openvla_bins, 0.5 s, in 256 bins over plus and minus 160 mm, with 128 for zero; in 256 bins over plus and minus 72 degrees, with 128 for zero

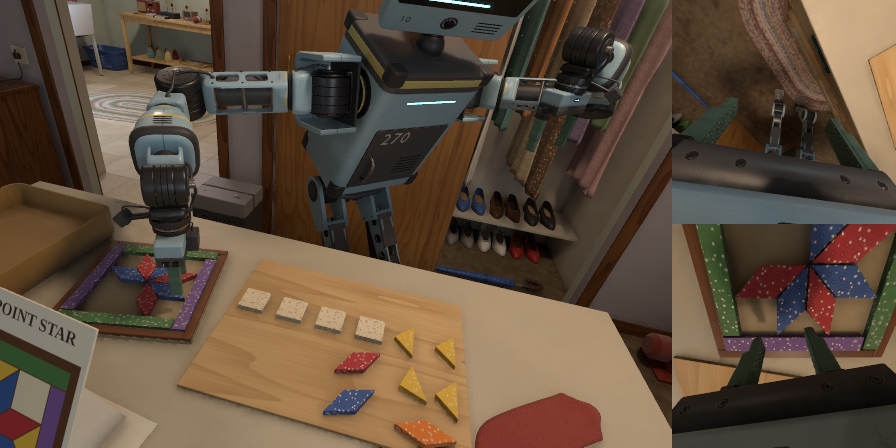R -313 108 747, -12 84 53, -22 -55 81, 51. L 495 -189 882, -11 84 52, -85 19 -49, 110. Base. Camera 1362, 11 -84 -53

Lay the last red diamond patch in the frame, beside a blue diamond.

226 157 103 131 109 115 117 128 128 128 128 128 128 255 128 128 128
